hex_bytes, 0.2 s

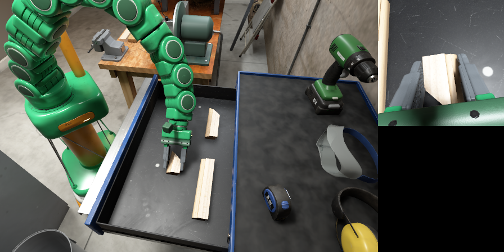R -62 627 359, -12 68 -72, -99 0 16, 46. Camera 651, -1 76 65, 100 2 0

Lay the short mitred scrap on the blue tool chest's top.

87E7A571081B8067E19D7
